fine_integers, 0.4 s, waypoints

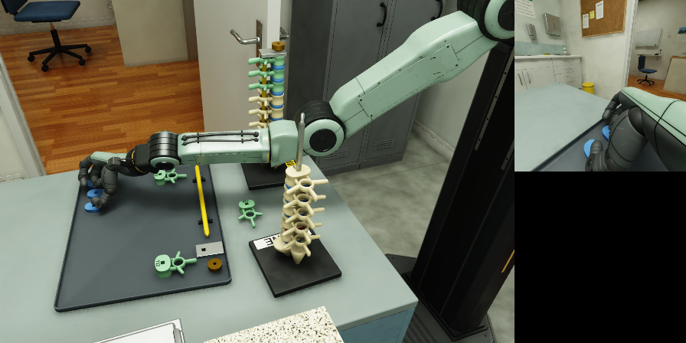R 908 -258 23, 61 8 -79, 34 -93 17, 28, tips 22 23 129, 22 89 130, 8 52 90, -14 49 80. Base. Camera 766 610 686, -26 -75 -60, -95 32 0
90754,-25773,2264,28669,5941,9981,2845,2174,2316,12910,2197,8933,12991,802,5208,8955,-1362,4868,7951,0,0,0

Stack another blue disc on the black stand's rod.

90751,-24264,1174,28647,5921,9983,2868,2188,2274,12881,2196,8938,12986,804,5281,8882,-1362,4857,7916,0,0,-4
